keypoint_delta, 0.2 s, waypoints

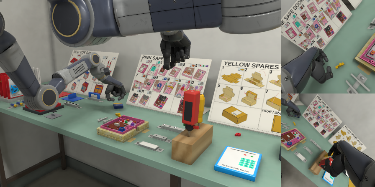R 90 135 757, 0 100 0, 41 0 91, 4, tips 18 33 106, 18 61 108, 6 44 74, -10 40 66, -21 39 59. L -124 358 1156, 0 100 -1, -82 -1 -57, 8, tips 17 -30 107, 18 -63 108, 6 -43 74, -10 -40 66, -22 -39 59. Base. Camera 428, 0 27 96, 100 1 0

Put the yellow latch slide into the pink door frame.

R500500500498501495502501504t500499500i500500500m500500500r500501500l500500500 L498510509496500498504500502t501500500i500500500m500500499r500500500l500500500 B500500500
